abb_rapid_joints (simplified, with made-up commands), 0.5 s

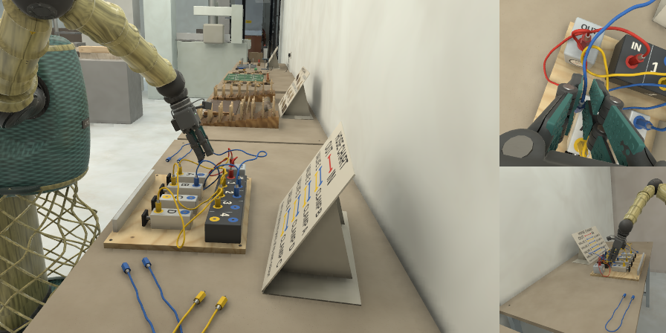R joints 137 42 43 134 -100 -56 87, 622 -155 123, 43 1 -91, 2 -100 0, 12. Torso joints 583. Base. Camera 748 -1374 501, 1 94 -33, 100 -1 3
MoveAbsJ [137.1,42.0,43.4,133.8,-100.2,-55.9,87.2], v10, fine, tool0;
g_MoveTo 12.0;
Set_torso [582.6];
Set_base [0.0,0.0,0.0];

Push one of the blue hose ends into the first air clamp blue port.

MoveAbsJ [136.4,33.1,42.9,132.0,-99.2,-71.3,128.1], v80, fine, tool0;
g_MoveTo 7.1;
